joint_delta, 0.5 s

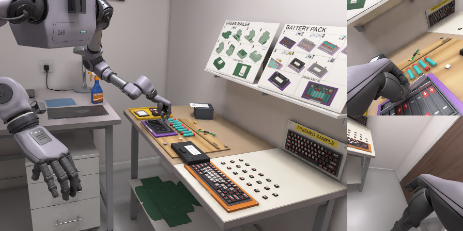R joints -31 73 116 36 -38 43, 419 -479 215, 0 0 -100, 100 0 0, 96, tips 15 -12 123, 26 105 124, 5 106 125, -16 106 122, -40 102 103. L joints -37 27 110 -17 -47 79, 294 443 73, 15 -6 -99, -70 -71 -6, 0, tips 15 -41 123, 21 -53 125, 5 -51 125, -12 -43 56, -28 -40 50. Torso joints 636. Base. Camera 879 -929 593, -35 88 -32, 92 38 6

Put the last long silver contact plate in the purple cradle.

R503496500500497497500 L363508496375623667500t503478490i499512495m500512492r500500500l500500500 B500500500
